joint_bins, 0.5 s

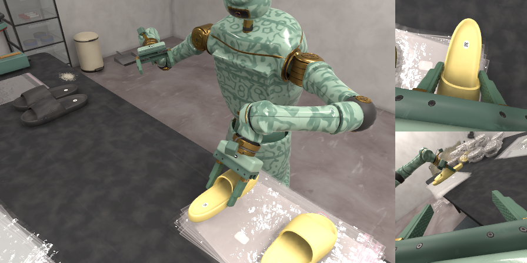R joints 24 53 23 143 -96 65 -21, 474 -200 945, 51 84 -18, 82 -54 -19, 110. L joints 118 57 -86 92 -128 83 10, 714 335 849, 53 -5 -85, -7 -100 1, 64. Torso joints 96. Camera 1128 658 1419, -58 -57 -59, -70 71 0

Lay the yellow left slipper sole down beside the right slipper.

128 128 128 128 128 128 128 255 116 170 131 150 135 113 116 127 128
